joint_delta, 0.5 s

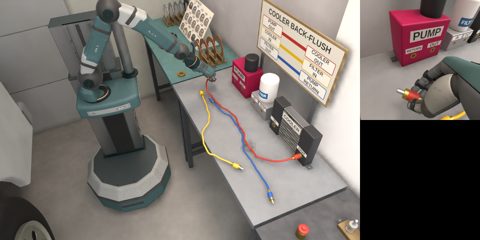R joints -86 24 113 6 51, 68 573 832, -45 21 -87, 68 71 -18, 11, tips 15 31 124, 22 57 126, 4 57 125. Torso joints 482. Base. Camera 1187 276 1696, -70 7 -71, 20 98 -10

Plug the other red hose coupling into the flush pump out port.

R523471517568617489t503520493i498486494m500495498 B500500500
